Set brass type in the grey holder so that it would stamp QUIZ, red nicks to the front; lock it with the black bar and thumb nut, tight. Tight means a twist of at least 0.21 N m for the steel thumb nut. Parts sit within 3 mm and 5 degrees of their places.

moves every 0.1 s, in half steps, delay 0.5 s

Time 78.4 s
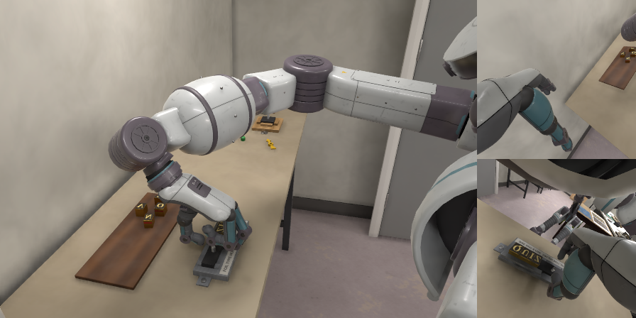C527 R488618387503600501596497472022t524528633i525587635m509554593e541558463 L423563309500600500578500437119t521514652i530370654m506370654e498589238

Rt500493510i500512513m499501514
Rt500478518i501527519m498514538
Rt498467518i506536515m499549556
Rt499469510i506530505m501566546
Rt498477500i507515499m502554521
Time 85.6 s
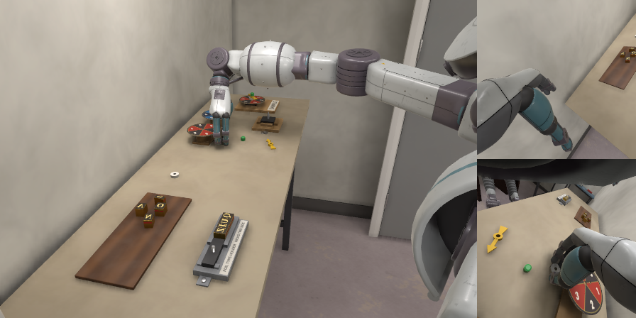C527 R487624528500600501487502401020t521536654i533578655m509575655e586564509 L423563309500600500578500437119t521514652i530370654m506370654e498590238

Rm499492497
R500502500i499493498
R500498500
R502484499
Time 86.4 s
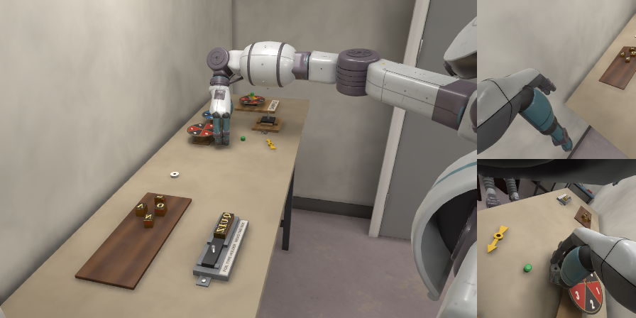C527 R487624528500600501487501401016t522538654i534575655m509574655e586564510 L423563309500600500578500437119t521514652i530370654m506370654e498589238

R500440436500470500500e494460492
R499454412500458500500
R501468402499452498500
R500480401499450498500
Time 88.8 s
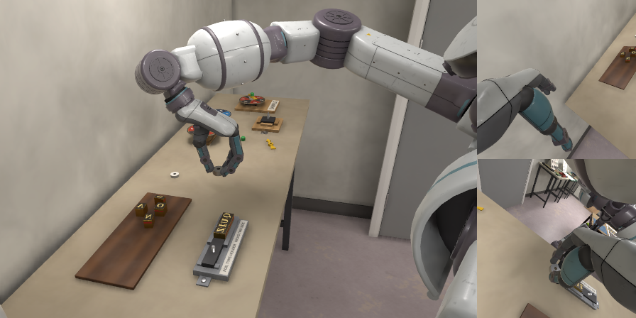C527 R487601434500600502600501492016t522538654i534575655m509574655e558535480 L423563310500600500577500437119t521514652i530370654m506370654e498589238

R499522403498454501500e464502431
R501530416500458500500e470504439
R501536434500466500500e475514452
R500538462501480502500e481530476
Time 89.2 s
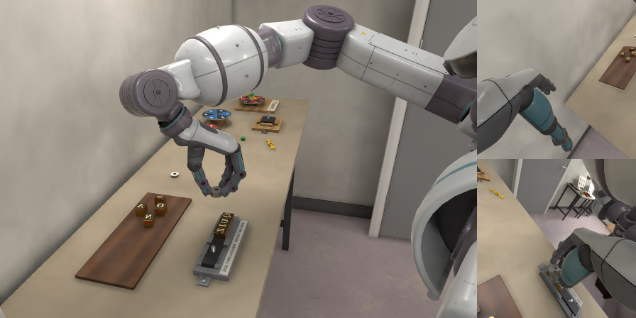C527 R487603413500600502596500528016t522538654i534575655m509574655e549534467 L423563309500600500578500437119t521514652i530370654m506370654e498589238

R500536482498492501500e486540494
R499522498e496524505
Re500508504
R500498500501500502500
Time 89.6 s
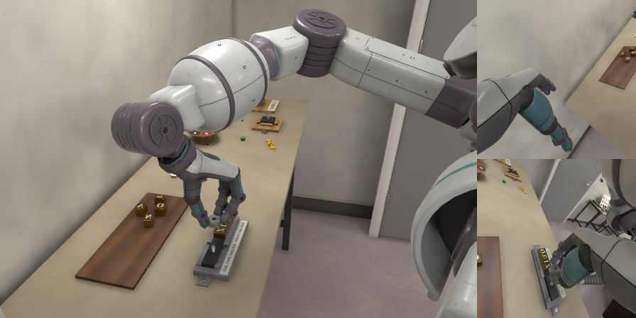C527 R487608394500600501582499557016t522538654i534575655m509574655e541535453 L423563309500600500578500437119t521514652i530370654m506370654e498589238

hold
hold
hold
R499502503499500498500
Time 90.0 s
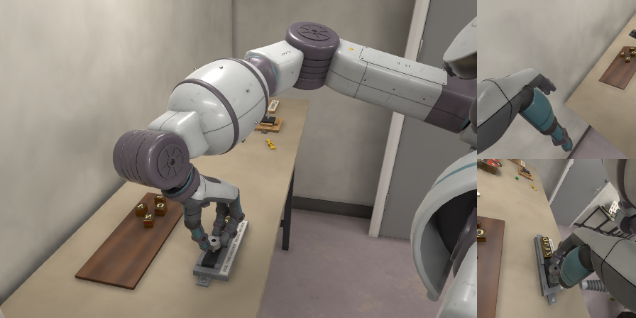C527 R487615388500600501576500565016t522538654i534575655m509574655e538541450 L423563310500600500577500437119t521514652i530370654m506370654e497590238

R499504503
R500506500
R500508500
R500508500500502500500
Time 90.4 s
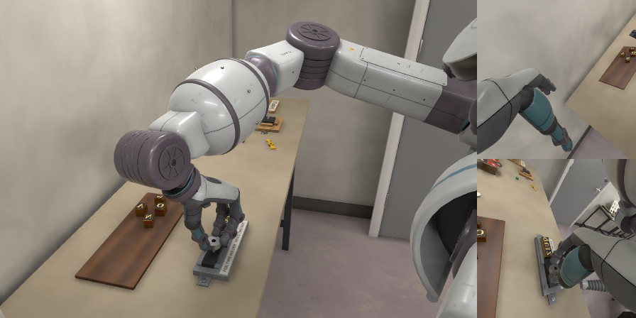C527 R487614388499600501576500565016t522538654i534575655m509574655e538540450 L423563309500600500578500437119t521514652i530370654m506370654e497590238

R500508500500514500500
R500506500500532500500e496528509
R500506500500556500500
R501504502500576500500
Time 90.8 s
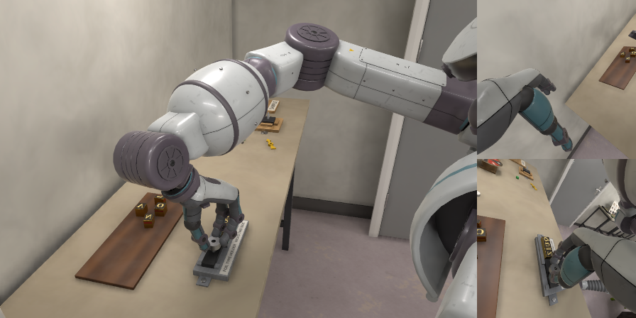C527 R487615388500600501576500565016t522538654i534575655m509574655e538541450 L423563309500600500578500437119t521514652i530370654m506370654e497590238

R501504502500588500500e509526534
R500502500500588500500
R500502500498576501500e516536548
R500502500497560499500
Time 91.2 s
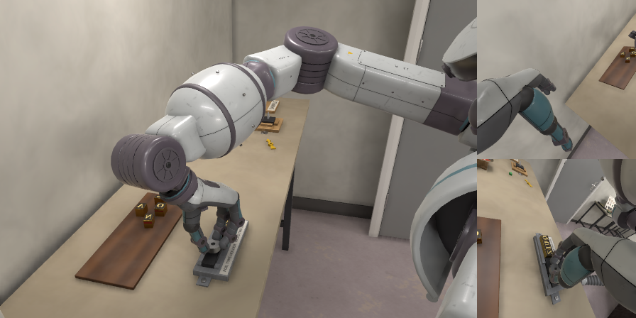C527 R487617388499600501582500557016t522538654i534575655m509574655e537544451 L423563309500600500578500437119t521514652i530370654m506370654e497590238

R501502502497534499500e510528528
hold
hold
R502502499500500500500
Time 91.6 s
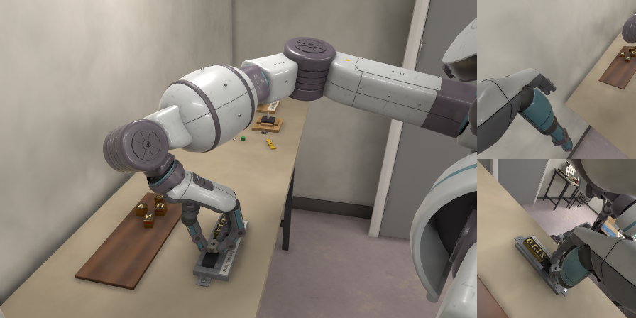C527 R487617388499600502600501503016t521538654i534575655m509574655e539549457 L423563309500600500577500437119t521514652i530370654m506370654e497590238

hold
hold
R505504502t501512497i498495498m500494498
R513508507t500504499i499498499m500498499
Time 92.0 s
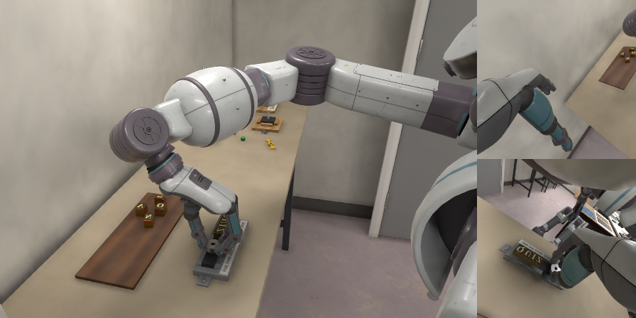C527 R487617388500600501597501476016t521538654i534574654m509574655e541555463 L423563309500600500578500437119t521514652i530370654m506370654e498590238

R531508515t500501500i500501500m500501500
R550506521t501501500
R564504509i501503501m500502500e522496538
R563502482t501509498i501503500m500502500e513494520
R536500452t498507498i500504500m500504500e494496489
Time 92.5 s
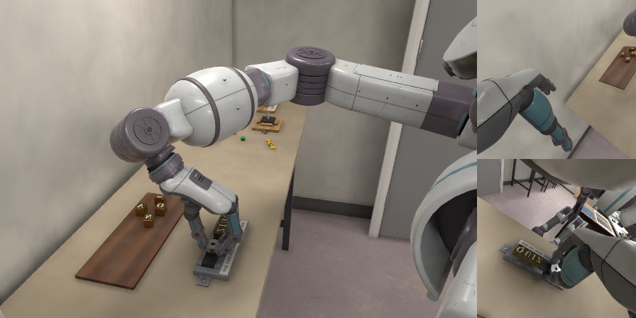C527 R487617389499600501597501475017t520535654i533573654m508573654e542555464 L423563309500600500578500437119t521514652i530370654m506370654e498590238

R500500439t498498499i500507500m500508500e474502459
R463502456t500493499i500509500m500510500e469506451
R446502488t500494500i500508500m500509500e477506460
R451500523t501496500e492500484
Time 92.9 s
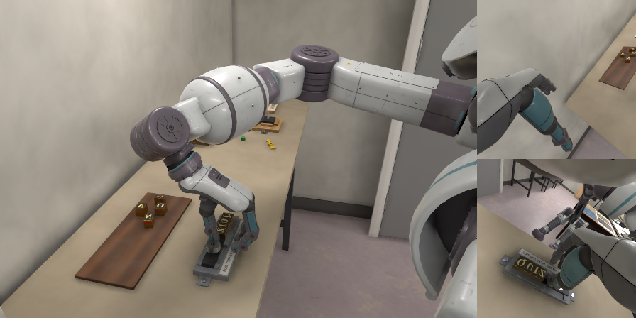C527 R496618391499600501597501475024t523530655i534575654m508575654e546555470 L423563310500600500577500437119t521514652i530370654m506370654e497590238

R471502547t502495501
R504502554t503496501
R531500547t506499501
R553500519t507503500e528492544
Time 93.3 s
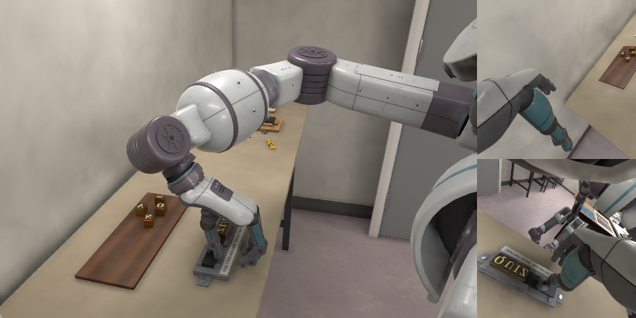C527 R495618381500600501597500476030t520533652i534584654m509584654e542555465 L423563309500600500578500437119t521514652i530370654m506370654e498590238

R556498486t505508499e518488525
R533498455t502509499e494492489
R502500440t498509499e475504461
R467502454t494505499e469506451
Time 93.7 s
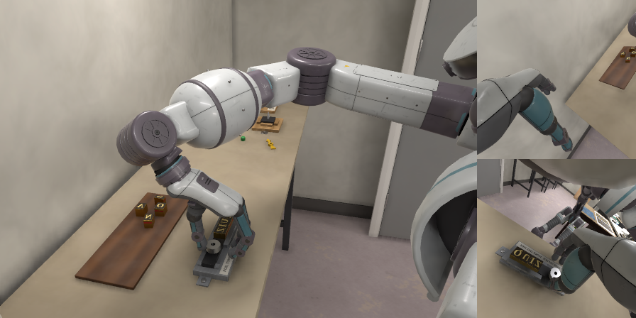C527 R491618389500600501597500476045t518522654i534587654m509588654e542555465 L423563309500600500578500437119t521514652i530370654m506370654e498590238

R444502484t493500500e476506458
R448502521t494495501e492504484
R468504546t498491502e505502509
R502502555t501490502e518500534
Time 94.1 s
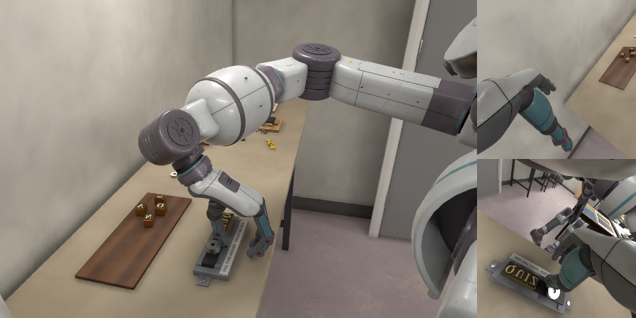C527 R499618384499600501597501475034t529533653i534587654m509588654e544554468 L424563310500600500577500437119t521514652i530370654m506370654e498590238

R531502549t507493501e528498549
R552500522t510501501e524496542
R557500488t509508500e515496524
R535500454t504510499e495496491
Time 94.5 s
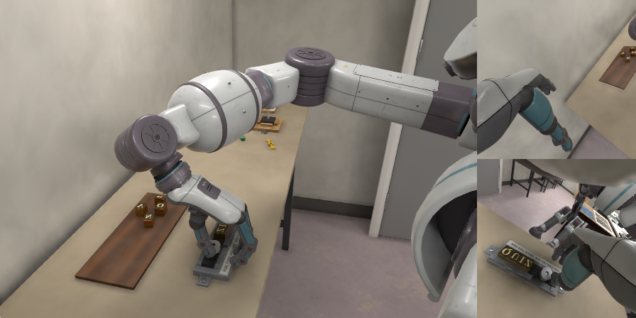C527 R490618384500600501597500476031t516536652i534587654m509588654e541555462 L423563309500600500578500437119t521514652i530370654m506370654e498589238

R502500440t499512499
R466500452t494507499
R445502482t492500500
R449504520t493495500e487504480
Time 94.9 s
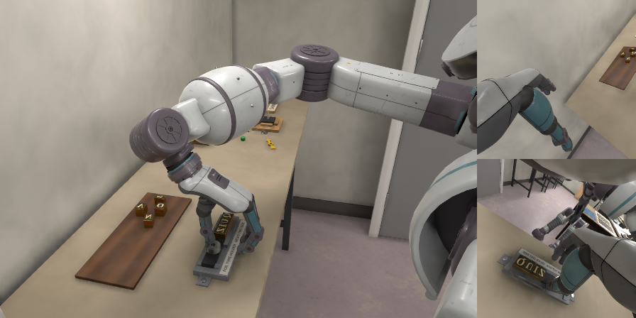C527 R498618390499600501597501475047t525520654i534587654m509588654e546554471 L423563310500600500577500437119t521514652i530370654m506370654e497590238

R466504547t496491501e504498507
R500502556t500490502e521496536
R531502549t507492502e528498549
R554502521t510499501e524496542
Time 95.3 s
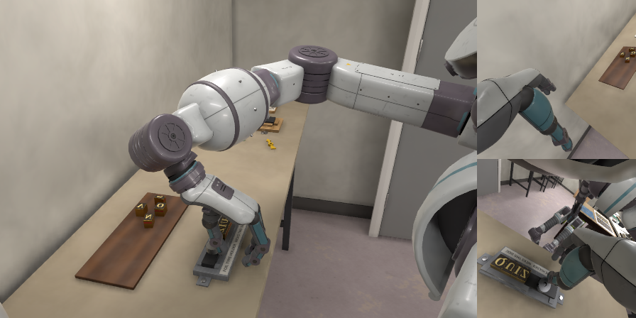C527 R495618382500600501597501475029t525538652i534587654m509588654e543554466 L424563309500600500578500437119t521514652i530370654m506370654e498589238

R559500487t509507500e514494522
R541498449t504511499
R515498426t501519499
R479500443t496528498
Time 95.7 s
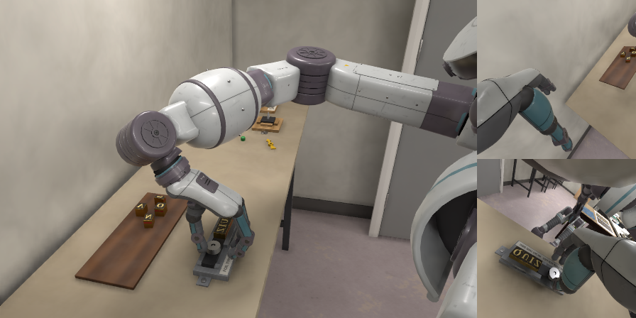C527 R492618390500600501597501476047t515520653i534587654m509588654e544555468 L423563309500600500578500437119t521514652i530370654m506370654e497590238

R454500472t485534498e474506455
R454500502t475532497e486500473
R470500520t472525497
R498500530t471517497
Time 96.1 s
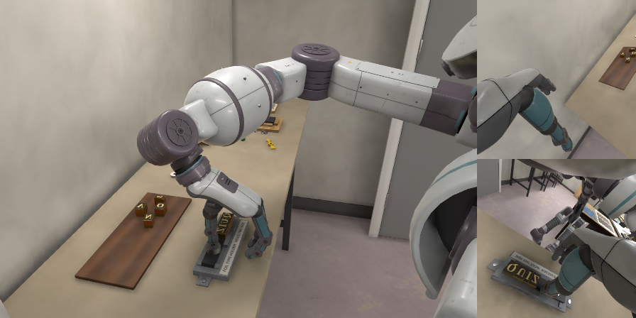C527 R498618387499600502597502474061t536506654i534587654m509588654e546554470 L423563310500600500577500437119t521514652i530370654m506370654e497589238

R521500532t475514496
R528498528t479511496e520496533
R518498517t483511495e512492519
R487498489t489512496e487496480
